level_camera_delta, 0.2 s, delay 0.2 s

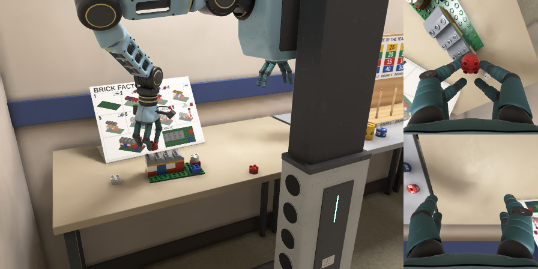R 293 253 1276, 0 100 0, -91 0 -42, 112, tips 19 -66 131, 19 66 131, -19 66 131, -19 -66 131. L -184 384 963, -9 100 3, -30 0 -96, 28, tips 18 22 131, 19 -22 131, -19 -15 129, -19 15 129. Base. Camera 510, -1 35 94, 100 2 0

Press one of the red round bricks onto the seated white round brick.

R500500500 L581498555500581499485t500497499i500506498m500500500r500500500 B500500500
